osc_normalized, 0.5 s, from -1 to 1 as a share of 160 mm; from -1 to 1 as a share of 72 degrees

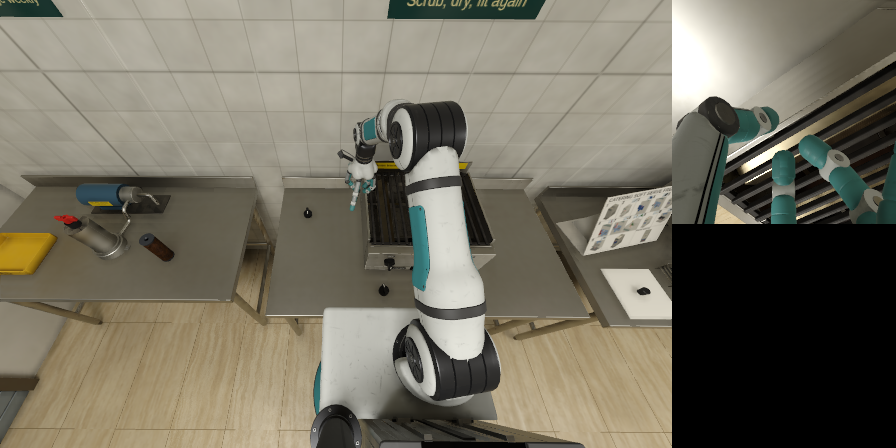R 674 99 287, 0 0 -100, 0 -100 0, 23, tips 0 -20 147, 113 -37 129, 12 16 146, -12 16 146, -112 -36 129. Base. Camera 14 191 1043, 54 0 -84, 1 -100 0

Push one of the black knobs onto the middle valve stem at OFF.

[-0.003, -0.002, 0.002, 0.000, 0.000, 0.000, 0.70, 0.000, 0.000, 0.000, 0.000, 0.000, 0.000, 0.000, 0.000, 0.000, 0.000, 0.000, 0.000, 0.000, 0.000, 0.000, 0.001, 0.485, 0.000]
